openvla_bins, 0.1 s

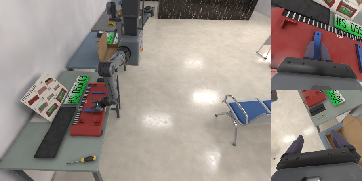R -210 -644 1858, -21 98 4, -95 -21 23, 94. L -380 166 1347, -75 39 53, 3 -78 62, 23. Base. Camera 1100, 1 -76 -66

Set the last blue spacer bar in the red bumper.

128 128 128 128 128 128 255 128 130 129 128 128 128 2 128 128 128
